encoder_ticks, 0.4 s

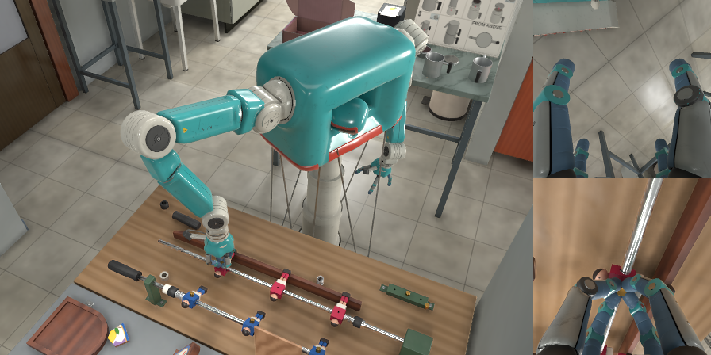R joints -2 109 -69 134 -143 29 154, 100 -485 889, 0 0 -100, 3 100 0, 6, tips 0 -10 122, 9 0 122, 0 9 122, -10 0 122. L joints -27 35 -44 77 -155 50 -116, -70 359 587, -33 -1 -94, -75 -61 27, 126, tips 0 73 123, 73 0 123, 0 -73 123, -73 0 123. Torso joints 569. Base. Camera 841 -854 2032, -58 42 -70, 60 80 -1
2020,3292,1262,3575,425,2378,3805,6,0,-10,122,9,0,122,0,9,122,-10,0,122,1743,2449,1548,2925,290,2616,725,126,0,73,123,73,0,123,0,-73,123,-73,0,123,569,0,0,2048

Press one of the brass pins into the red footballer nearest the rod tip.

2020,3291,1263,3574,428,2377,3804,0,0,1,116,-9,-1,112,-1,-9,111,9,-1,111,1741,2450,1549,2929,289,2618,727,126,0,73,123,73,0,123,0,-73,123,-73,0,123,568,0,0,2048
